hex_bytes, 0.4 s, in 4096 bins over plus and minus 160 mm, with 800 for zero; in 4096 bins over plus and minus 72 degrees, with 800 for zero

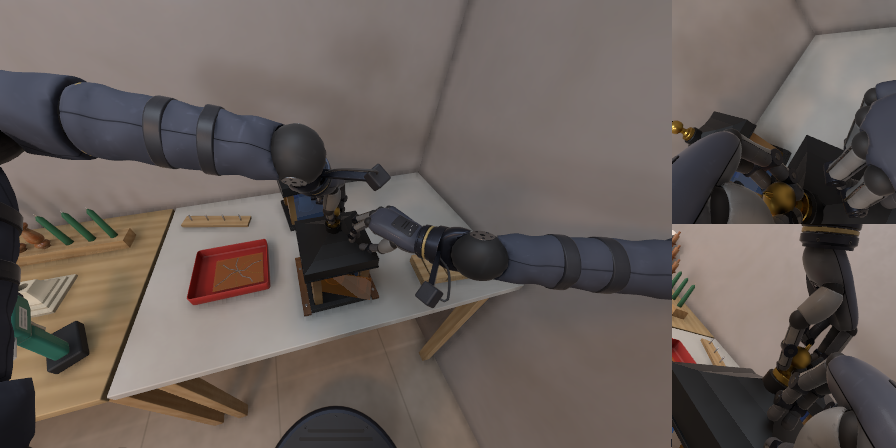R 51 372 323, -44 82 37, -63 -58 52, 12, tips 15 33 124, 24 60 125, 6 60 125, -10 40 66, -21 39 60. L -7 332 358, 0 100 1, -26 1 -96, 4, tips 16 -37 123, 26 -55 123, 6 -57 125, -10 -40 61, -21 -39 55. Base. Head 0 45. Camera 590, 0 70 71, 100 0 0

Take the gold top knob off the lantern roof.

800800800800800800D0C8008008008008008008008008008008008008008008007FF806777800800800FFF7EE81081D8097F28117FA8027FE7FA7F57ED7F77EE7E0800800800800800
